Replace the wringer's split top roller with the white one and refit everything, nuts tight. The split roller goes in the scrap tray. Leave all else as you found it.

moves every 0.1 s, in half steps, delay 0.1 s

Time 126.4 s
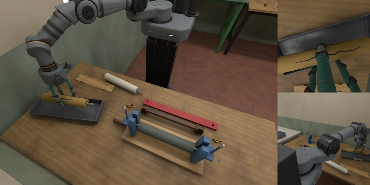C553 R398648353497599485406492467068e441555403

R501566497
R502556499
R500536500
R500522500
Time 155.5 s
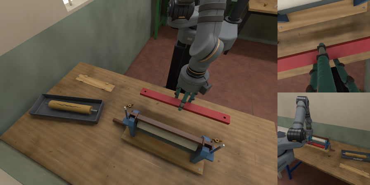C553 R550631336500600500401500489057e550513376

R451432428
R448440421
R446446418
R448450419
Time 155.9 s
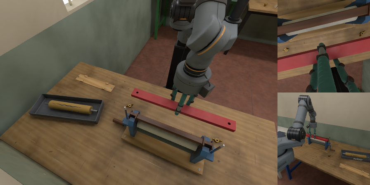C553 R540616321501600501401501489057e546513372

R453462428
R462476441
R477498465
R491514487
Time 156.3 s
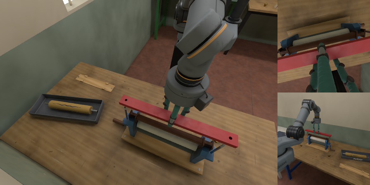C553 R530607305501600501401501489057e543520361

R499512498
R501504502
hold
hold
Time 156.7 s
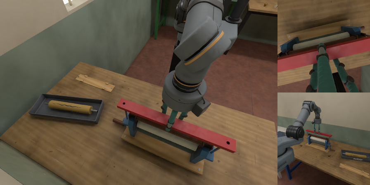C553 R529609304500600500401500489057e542522359

R500504500
R501508502
R501510502
R500510500
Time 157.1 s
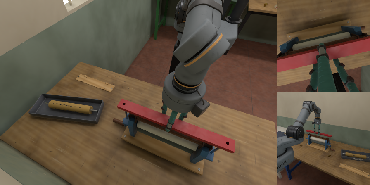C553 R529611304500600500401500489057e542522359

R500512500
R500512500
R500512500
R500514500
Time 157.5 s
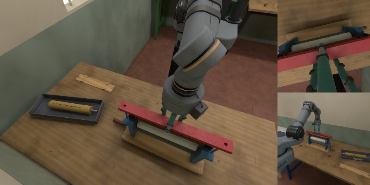C553 R529614304500600500401500489057e542523359

R500518500e494514501
R500520500e495514498
R500520500
R501518502
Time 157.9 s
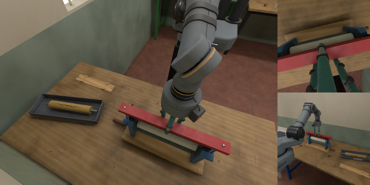C553 R529618304500600500401500489057e541525358

R500510500
hold
hold
R500502500500500500516
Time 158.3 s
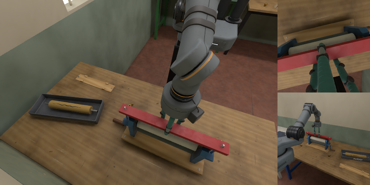C553 R529620304500600500401500489057e541526358

hold
hold
hold
hold
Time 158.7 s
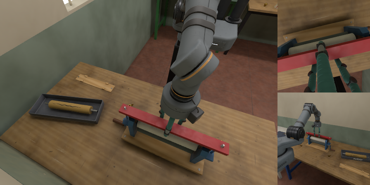C553 R529620304500600500401500489073e541526358

hold
R500492500
R500476500
R491458509500502500473
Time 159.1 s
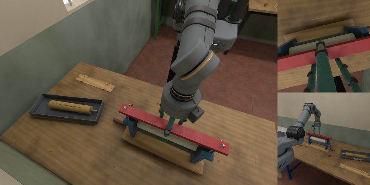C553 R529619304500600500401500489073e541526358

R478444527500504500500
R460450548500508500500
R444472565502512499500
R435494575502514499500
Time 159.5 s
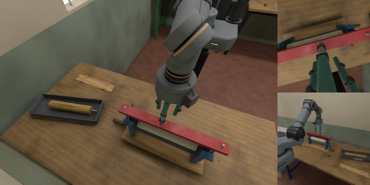C553 R523608311499600499400499493056e539519365

R433506575502512499500
R435514575502512499500
R435518575500514500500
R437526574500514500500
